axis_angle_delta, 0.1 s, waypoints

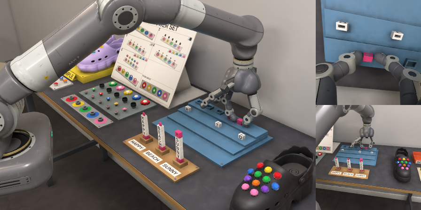R 738 82 48, -2 3 -100, -50 87 4, 22, tips 0 -23 176, 30 124 157, 0 21 178, -30 121 161. Base. Camera 277 -920 666, 18 87 -45, 97 -23 -7

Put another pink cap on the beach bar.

position: 0.0 0.0 -0.1; rotation: 0.18 -0.40 -0.90 0.5; gripper: 2.1; thumb: 0.0 0.0 0.0; index: 0.0 0.0 0.0; middle: 0.0 0.0 0.0; ring: 0.0 0.4 -0.4
base: 0.1 0.0 0.0
